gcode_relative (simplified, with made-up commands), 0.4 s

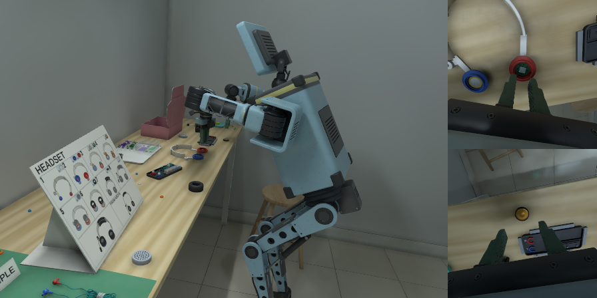R 511 -341 96, 1 1 -100, -32 95 1, 56. L 507 -46 69, 0 0 -100, -20 -98 0, 22. Base. Camera -296 1514 586, 38 -87 -30, -90 -43 10

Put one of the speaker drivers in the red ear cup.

T2 G91 G1 X0.1 Y0.2 Z15.3
